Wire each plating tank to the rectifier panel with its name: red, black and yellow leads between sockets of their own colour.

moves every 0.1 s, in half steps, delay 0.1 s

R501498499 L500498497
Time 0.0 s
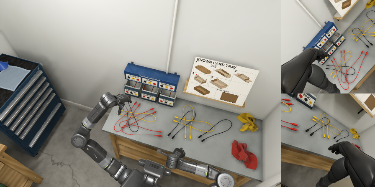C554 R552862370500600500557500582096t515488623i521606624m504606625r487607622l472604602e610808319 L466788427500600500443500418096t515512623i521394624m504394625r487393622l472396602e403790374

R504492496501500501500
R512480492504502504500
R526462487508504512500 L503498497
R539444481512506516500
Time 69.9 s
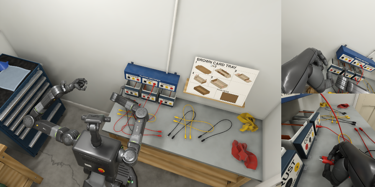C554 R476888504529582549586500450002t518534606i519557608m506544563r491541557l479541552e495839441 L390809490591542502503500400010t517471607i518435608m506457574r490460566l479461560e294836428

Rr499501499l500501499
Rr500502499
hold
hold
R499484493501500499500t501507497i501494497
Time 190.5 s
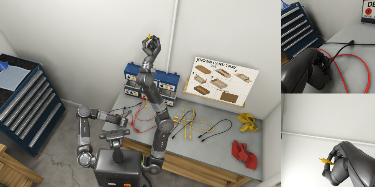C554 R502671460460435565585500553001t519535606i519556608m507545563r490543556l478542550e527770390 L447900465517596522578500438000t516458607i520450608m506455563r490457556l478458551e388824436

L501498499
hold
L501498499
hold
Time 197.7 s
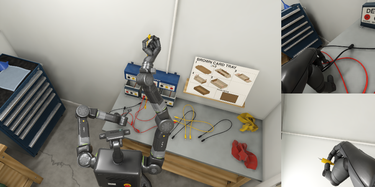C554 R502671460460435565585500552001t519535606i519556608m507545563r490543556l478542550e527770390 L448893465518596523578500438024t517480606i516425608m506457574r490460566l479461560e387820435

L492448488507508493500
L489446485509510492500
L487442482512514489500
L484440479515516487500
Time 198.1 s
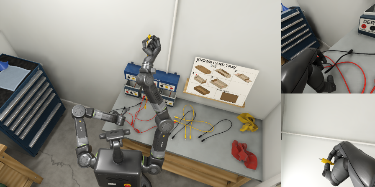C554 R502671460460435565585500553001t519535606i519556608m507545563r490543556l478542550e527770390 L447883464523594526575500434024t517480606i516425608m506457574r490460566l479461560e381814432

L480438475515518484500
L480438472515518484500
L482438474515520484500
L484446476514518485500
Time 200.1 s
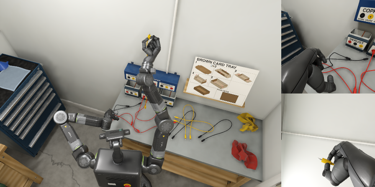C554 R502671460460435565585500553001t519535606i519556608m507545563r490543556l478542550e526770390 L441863456547582534559500419024t517480606i516425608m506457574r490460566l479461560e357810419

hold
L500496500
L494488508501502499500
L486478518504504496500
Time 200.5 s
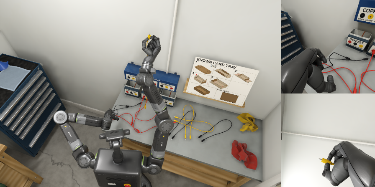C554 R502671460460435565585500553001t519535606i519556608m507545563r490543556l478542550e527770390 L441863456546582533559500419024t517480606i516425608m506457574r490460566l479461560e357810419

L473462535506506492500e448508463
L460446552509510486500e435516448
L447428569511512482500
L435414574514516480500
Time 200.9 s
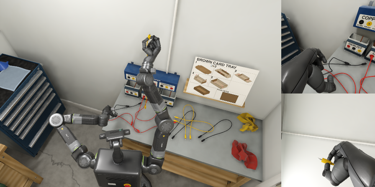C554 R502671460460435565585500553001t519535606i519556608m507545563r490543556l478542550e527770390 L437857463552578534555500417024t517480606i516425608m506457574r490460566l479461560e349812413

L423400561515518475500
L416392532516520473500
L414392488514520474500
L416396452514518474500
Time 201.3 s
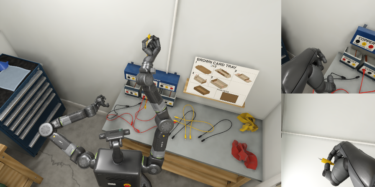C554 R502671461460435565585500553001t519535606i519556608m507545563r490543556l478542550e527770390 L423838475567566534545499411024t517480606i516425608m506457574r490460566l479461560e334819398

L425406422511516477500
L433418410510516478500
L444430413508514482500
L452442425505512485500
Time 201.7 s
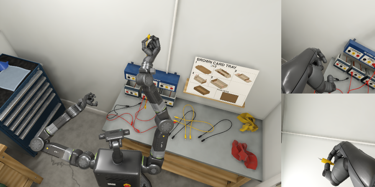C554 R501671460460435565585500553001t519535606i519556608m507545563r490543556l478542550e527770390 L408819463581551530535500406024t517480606i516425608m506457574r490460566l479461560e324829379

L468458446503510489500
L478470463502508493500
L491484481
hold
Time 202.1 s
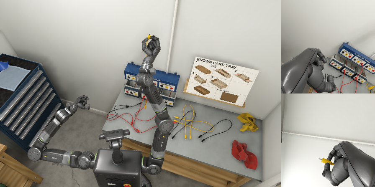C554 R501671460460435565585500553001t519535606i519556608m507545563r490543556l478542550e527770390 L400810451587543526529500404024t517480606i516425608m506457574r490460566l479461560e321836368

hold
hold
hold
hold
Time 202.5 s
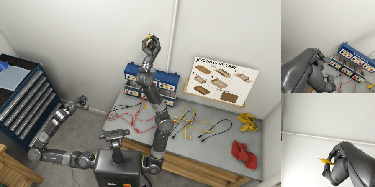C554 R502671460460435565585500553001t519535606i519556608m507545563r490543556l478542550e527770390 L400809450587543525528500404024t517480606i516425608m506457574r490460566l479461560e321836368

L504500499
hold
hold
L503498500
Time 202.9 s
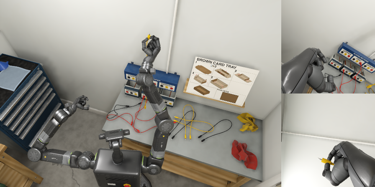C554 R502671460460435565585500553001t519535606i519556608m507545563r490543556l478542550e527770390 L400810450587543525528500404024t517480606i516425608m506457574r490460566l479461560e321836368

hold
hold
R513510502495498497500
R524522503489496494500
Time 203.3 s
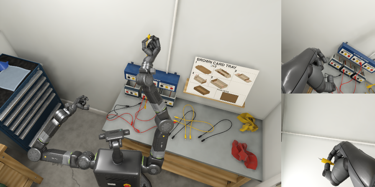C554 R501671460460436565585500553001t519535606i519556608m507545563r490543556l478542550e527770390 L400810450587543525528500404024t517480606i516425608m506457574r490460566l479461560e321836368

R542540508482492489500
R553552511477490483500
R560562516471488480500
R559566515470486479500
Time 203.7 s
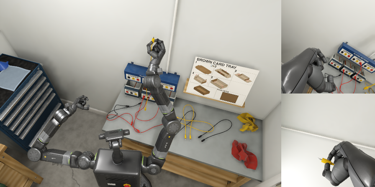C554 R509680462452448570582500557001t519535606i519556608m507545563r490543556l478542550e538773390 L400810450587543525528500404024t517480606i516425608m506457574r490460566l479461560e321836368

R559568515470486476500
R559568515470486476500
R562566515470486476500
R562566515472486474500t500516492
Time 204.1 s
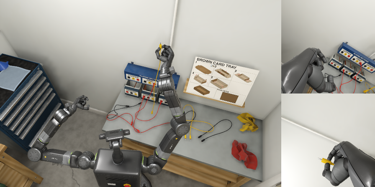C554 R519694465439471574577500564001t519535606i519556608m507545563r490543556l478542550e551779389 L400810450587543525528500404024t517480606i516425608m506457574r490460566l479461560e321836368

R563566516473486473500
R562568515473486473500t500514493i503485490
R560566516473486473500t500509495i502489493m500500499r500501499
R559566515473488473500t501506497i502492495
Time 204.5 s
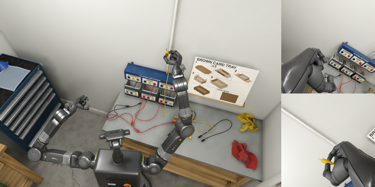C554 R531709469429496570570500571001t517535606i519556608m507545563r490543556l478542550e558784389 L400810450587543525528500404024t517480606i516425608m506457574r490460566l479461560e321836368

R556562514476488473500
R553560514477488475500t501507497
R542546511483490478500
R531534507488494484500
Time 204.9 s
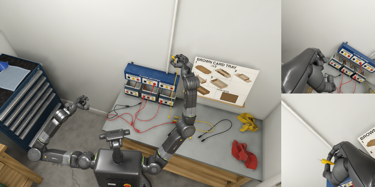C554 R541722471425519563564500577002t517534607i520556607m507545562r490543555l478542550e560785389 L400810450587543525528500404024t517480606i516425608m506457574r490460566l479461560e321836368

R515516502493498490500
hold
hold
hold
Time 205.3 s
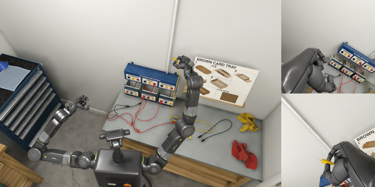C554 R544725472425526561563500578002t517534607i520556607m507545562r490543555l478542550e559785390 L400810450587543525528500404024t517480606i516425608m506457574r490460566l479461560e321836368

hold
hold
hold
hold
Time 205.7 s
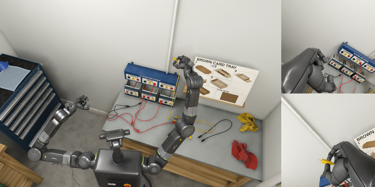C554 R544725472425526561563500578002t517534607i520556607m507545562r490543555l478542550e559785390 L400810450587543525528500404024t517480606i516425608m506457574r490460566l479461560e321836368

R499498499
hold
hold
R501498499
